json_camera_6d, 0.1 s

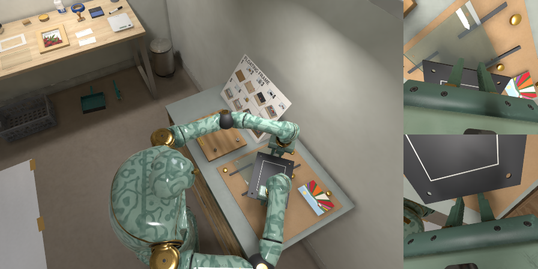R 287 306 1090, 0 57 82, 95 26 -18, 28. L 368 95 1217, 3 52 85, 95 26 -19, 28. Base. Camera 1201, -2 -54 -84
{"right": {"position": [0.287, 0.306, 1.090], "rotation": [0.321, -0.782, 0.534, 0.947, 0.263, -0.184], "gripper": 0.028}, "left": {"position": [0.368, 0.095, 1.217], "rotation": [0.317, -0.813, 0.488, 0.948, 0.257, -0.188], "gripper": 0.028}, "base": [0.000, 0.000, 0.000]}

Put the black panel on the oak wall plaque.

{"right": {"position": [0.286, 0.300, 1.091], "rotation": [0.324, -0.796, 0.512, 0.946, 0.265, -0.186], "gripper": 0.028}, "left": {"position": [0.365, 0.103, 1.211], "rotation": [0.326, -0.794, 0.514, 0.945, 0.262, -0.193], "gripper": 0.028}, "base": [0.000, -0.001, 0.014]}
